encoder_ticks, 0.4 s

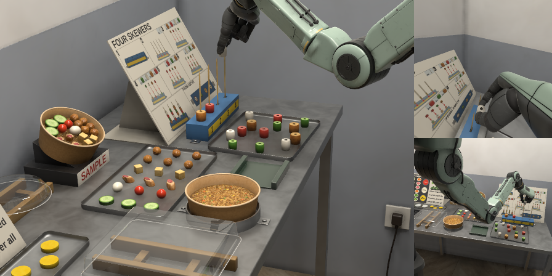R joints -7 40 82 -24 -85 68, 837 31 210, 36 22 -91, 52 -85 0, 6, tips 19 38 148, 21 71 150, 8 54 75, -14 51 67. Torso joints 636. Base. Camera -542 1154 672, 73 -56 -38, -62 -79 -2
1965,2502,2978,1772,1084,2827,6,19,38,148,21,71,150,8,54,75,-14,51,67,636,0,0,2048

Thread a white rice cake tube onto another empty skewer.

1959,2521,2915,1766,1122,2850,0,21,52,144,23,58,145,8,54,76,-14,52,67,636,0,0,2048
